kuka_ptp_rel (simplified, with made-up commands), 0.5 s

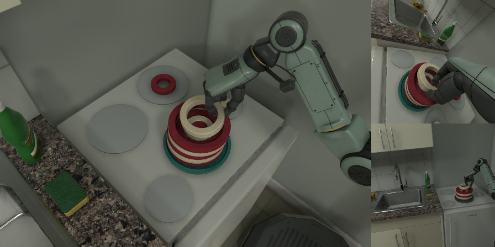R joints 6 10 121 24 -104 -34, 542 38 1019, -4 -4 -100, 78 62 -6, 3, tips 20 41 149, 22 72 151, 8 54 76, -13 51 68. Torso joints 740. Base. Camera 358 485 1614, 32 -49 -81, -81 -59 3

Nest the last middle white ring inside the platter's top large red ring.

PTP_REL {A1 0.05, A2 -0.52, A3 -1.53, A4 -0.07, A5 1.41, A6 -0.14}
GRIP(0.0)
